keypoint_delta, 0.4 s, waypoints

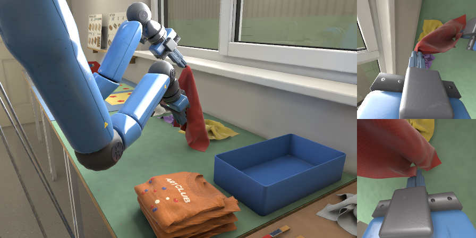R 10 317 939, 26 81 52, 74 18 -65, 5. L 11 131 1016, 60 70 38, -59 71 -38, 2. Base. Camera 1209, 0 32 95, 100 0 0

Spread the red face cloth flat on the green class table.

R513486480515503487512495497 L498500502503497501498503498 B500500500
